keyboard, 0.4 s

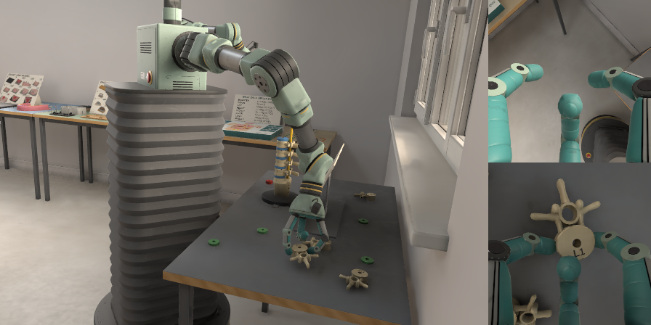R 174 489 987, -15 92 -36, -89 4 46, 37, tips 0 -25 136, 27 19 149, 18 -11 95. L 39 86 2004, 44 81 40, 83 -19 -53, 48, tips 0 32 139, 38 -22 146, 18 11 95. Base. Camera 523, 1 25 97, 100 -5 0

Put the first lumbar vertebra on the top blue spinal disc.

R> d3 r63 w76 q4 x15
